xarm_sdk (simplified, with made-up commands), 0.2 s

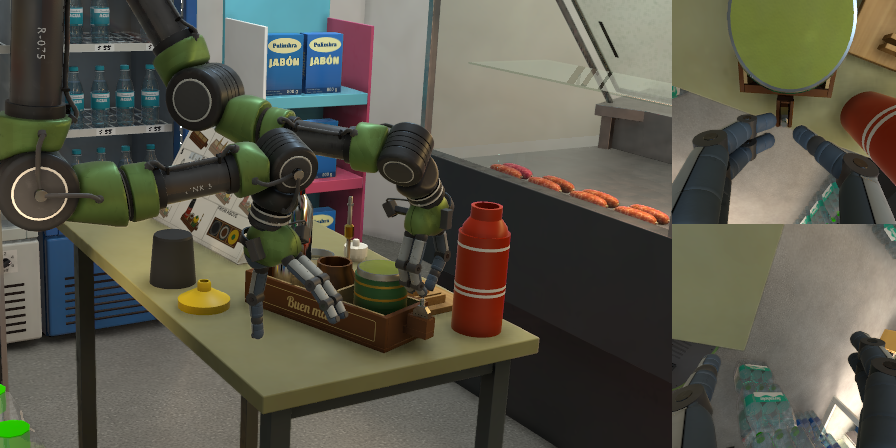R 396 -150 116, 32 -27 -91, 71 -57 41, 126, tips 0 -75 146, 12 74 147, -12 74 147. L 621 12 116, 0 -1 -100, 76 65 -1, 17, tips 0 18 145, 12 -16 146, -12 -16 147. Base. Camera 250 -1534 666, 14 95 -28, 99 -13 5
right.set_servo_cartesian([396.2, -149.5, 116.1, 155.6, 0.5, 51.1])
right.set_gripper_position(850)
right.move_thumb(0.0, -74.8, 145.6)
right.move_index(11.5, 73.7, 146.7)
right.move_middle(-11.5, 73.7, 146.7)
left.set_servo_cartesian([620.8, 12.4, 115.9, -179.2, 0.5, 130.4])
left.set_gripper_position(113)
left.move_thumb(0.0, 17.7, 145.2)
left.move_index(11.5, -16.2, 146.4)
left.move_middle(-11.5, -16.3, 146.7)
base.move(0.0, 0.0, 0.0)

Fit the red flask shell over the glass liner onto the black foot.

right.set_servo_cartesian([396.1, -149.5, 116.2, 155.6, 0.5, 51.1])
right.move_index(11.5, 73.6, 146.8)
right.move_middle(-11.5, 73.6, 146.8)
left.set_servo_cartesian([621.2, 12.2, 122.0, -179.2, 0.4, 129.7])
left.set_gripper_position(201)
left.move_thumb(0.0, 26.2, 145.2)
left.move_index(11.5, -25.2, 146.4)
left.move_middle(-11.5, -25.3, 146.7)
base.move(0.1, -0.1, 0.0)
